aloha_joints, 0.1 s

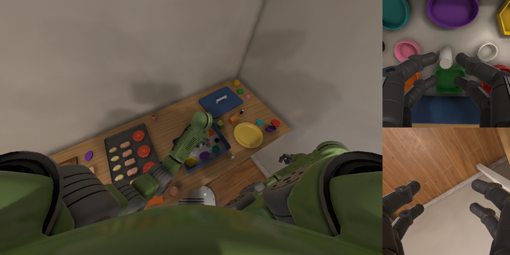R joints 62 -21 48 88 115 154 56, 240 -502 125, 0 0 -100, 100 -6 0, 67, tips 18 -42 147, 18 41 146, -18 42 146, -18 -42 146. L joints -37 2 24 82 129 137 102, 411 -53 73, -1 -1 -100, -46 89 0, 23, tips 19 19 147, 18 -19 146, -18 -19 147, -18 19 147. Torso joints 744. Base. Head 0 60. Camera 98 -2 813, 49 0 -87, 0 -100 0
[-0.640, 0.030, 0.426, 1.423, 2.245, 2.399, 1.783, 0.18, 0.019, 0.019, 0.147, 0.018, -0.019, 0.146, -0.018, -0.019, 0.147, -0.018, 0.019, 0.147, 1.090, -0.360, 0.837, 1.534, 2.009, 2.684, 0.974, 0.53, 0.018, -0.042, 0.147, 0.018, 0.041, 0.146, -0.018, 0.042, 0.146, -0.018, -0.042, 0.146, 0.744, 0.000, 0.000, 0.000, 0.001, 1.052]

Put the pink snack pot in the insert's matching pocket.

[-0.617, 0.005, 0.513, 1.420, 2.156, 2.517, 1.664, 0.18, 0.019, 0.019, 0.147, 0.018, -0.019, 0.146, -0.018, -0.019, 0.147, -0.018, 0.019, 0.147, 1.090, -0.361, 0.838, 1.534, 2.009, 2.684, 0.974, 0.54, 0.018, -0.042, 0.147, 0.018, 0.042, 0.146, -0.018, 0.042, 0.146, -0.018, -0.042, 0.146, 0.744, 0.000, 0.000, 0.000, 0.001, 1.052]
